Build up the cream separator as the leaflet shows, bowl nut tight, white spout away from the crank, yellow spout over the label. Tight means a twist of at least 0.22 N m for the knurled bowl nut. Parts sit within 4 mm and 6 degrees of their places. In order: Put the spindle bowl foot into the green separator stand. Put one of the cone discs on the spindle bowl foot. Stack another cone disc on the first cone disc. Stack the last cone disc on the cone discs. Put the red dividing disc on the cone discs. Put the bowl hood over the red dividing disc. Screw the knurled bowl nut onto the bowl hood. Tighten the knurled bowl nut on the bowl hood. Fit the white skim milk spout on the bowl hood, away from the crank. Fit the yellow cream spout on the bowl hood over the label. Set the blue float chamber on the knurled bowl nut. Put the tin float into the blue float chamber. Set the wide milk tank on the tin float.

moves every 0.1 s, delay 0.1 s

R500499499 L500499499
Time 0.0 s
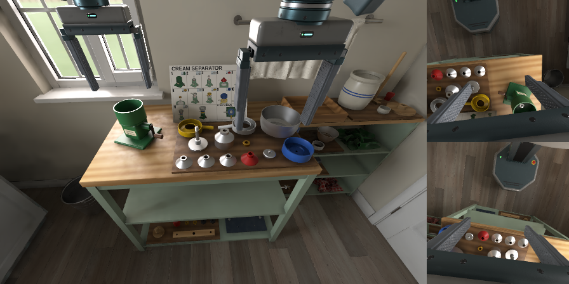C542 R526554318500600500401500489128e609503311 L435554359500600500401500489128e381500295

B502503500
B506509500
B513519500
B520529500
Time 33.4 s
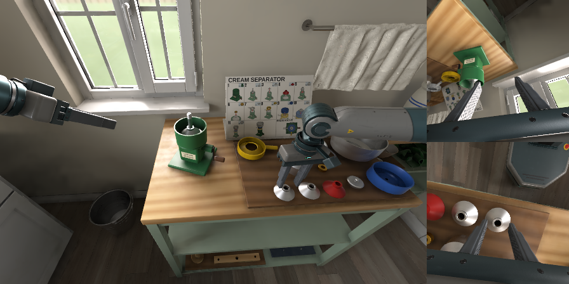C542 R562632335500600500401500489050e639552301 L419572347530571564409500542080e334534250

R500513499
R500514499
R500513499
hold
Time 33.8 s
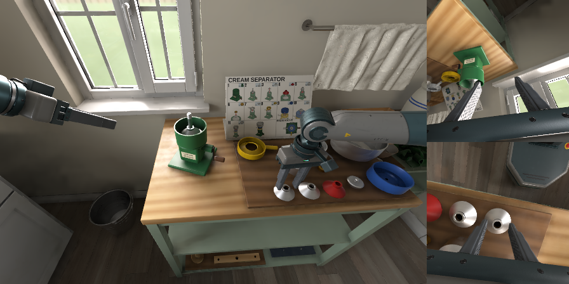C542 R561635335500600500401500489050e639553302 L419572347530571564409500542080e334534250

R500504499
hold
R500500498500500500460
R500500499500500500460
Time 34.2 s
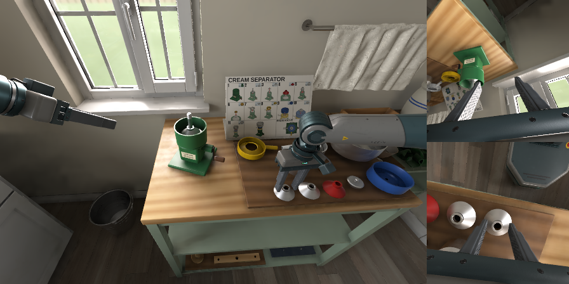C542 R561637335500600500401500489050e638554302 L419572347530571564409500542080e334534250

R501500499500500500464
hold
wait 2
R496490501
R491480504e493488508
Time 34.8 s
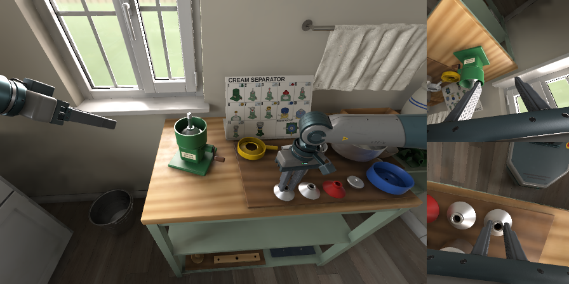C542 R562638335500600500401500489027e639554302 L419572347530571564409500542080e334534250

R480466510e485481517
R469456516e476476526
R459450520e465473534
R452448524e458472538
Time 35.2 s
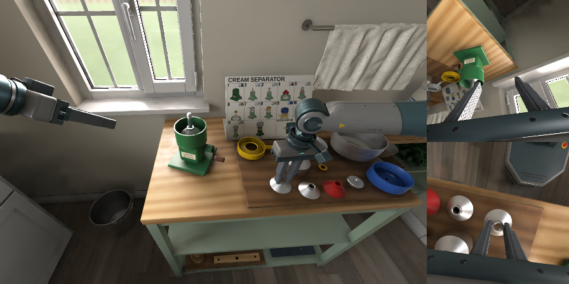C542 R555628338500600500401500489027e635550306 L419572347530571564409500542080e334535250

R449448525e455470537
R447448527e451470536
R446449526e450470533
R446448527e446470531
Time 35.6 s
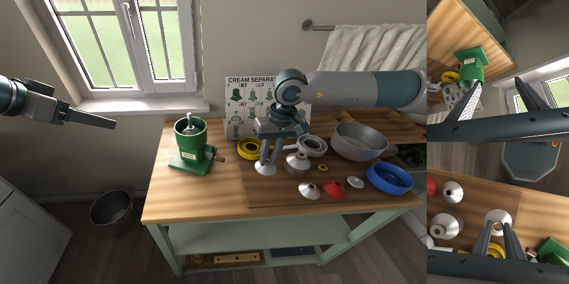C542 R540613346500600499401500489027e622541317 L419572347530571564409500542080e334534250

R446449526e445471528
R446449527e444471525
R446449527
R446449527
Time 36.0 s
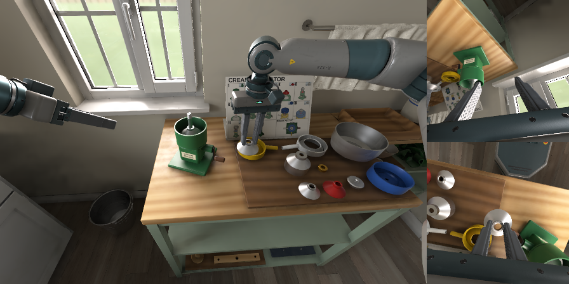C542 R524597355500600499401500489027e606532326 L419572347530571564409500542080e334534250

R445450527
R444454528
R441461530
R438469531
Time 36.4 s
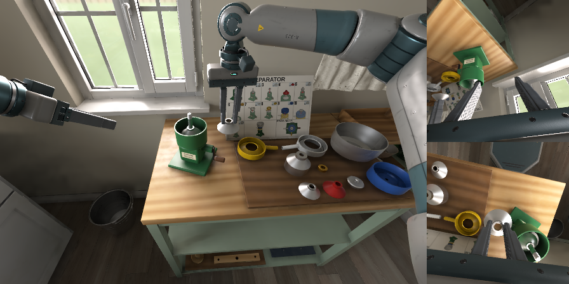C542 R507583364500600499401500489027e588524332 L419572347530571564409500542080e334535250

R436480532e424491510
R437489532e423497508
R444497529e430501505
R452502524
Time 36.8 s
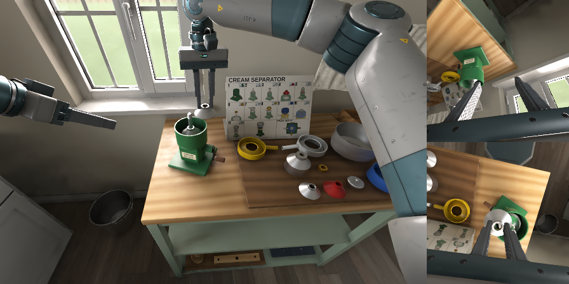C542 R488576374500600498401500489027e566520336 L419572347530571564409500542080e335534250

R465507518
R477509512
R488508507
hold
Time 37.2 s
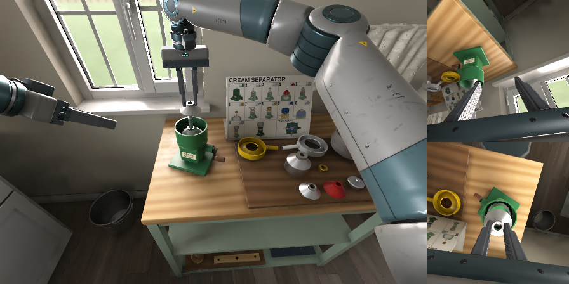C542 R477578380500600499401500489027e550521336 L419572347530571564409500542080e335534250

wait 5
R502499499
hold
hold
R503501498
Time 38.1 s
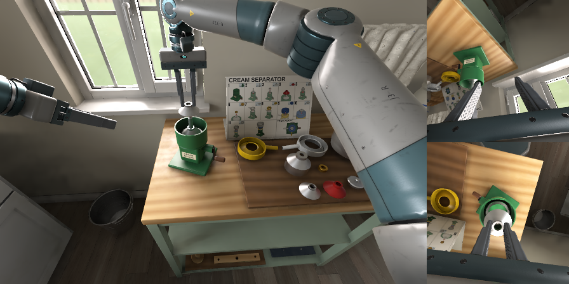C542 R476579380500600500401500489027e548522337 L419572347530571564409500542080e335534250

R503504498
R502512498
R502520499
R501528499
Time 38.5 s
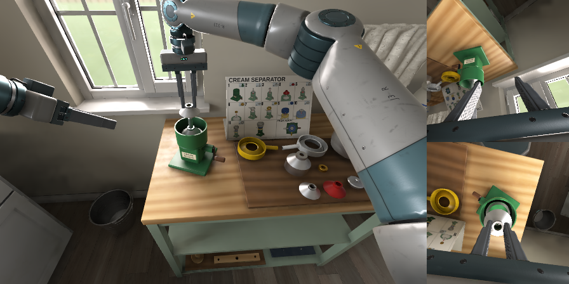C542 R476581380500600500401500489027e549523337 L419572347530571564409500542080e335534250

R502533499
R501535499
R501536498
R501533499
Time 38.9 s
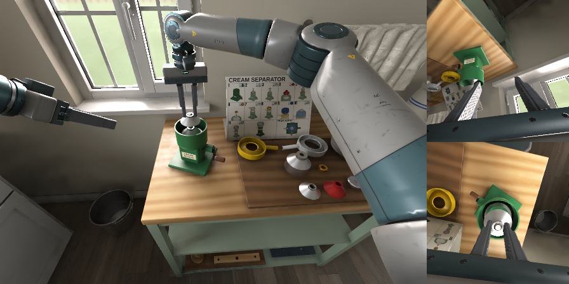C542 R476591380500600499401500489027e550528338 L419572347530571564409500542080e335534250

R501528499
R502522499
R501516499
R502510498
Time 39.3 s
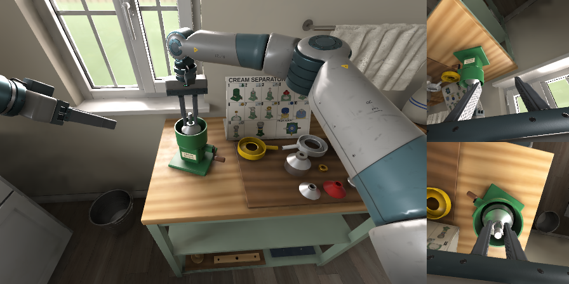C542 R476600380500600500401500489027e551533340 L419572347530571564409500542080e335534250

hold
hold
hold
R501501499500500500515
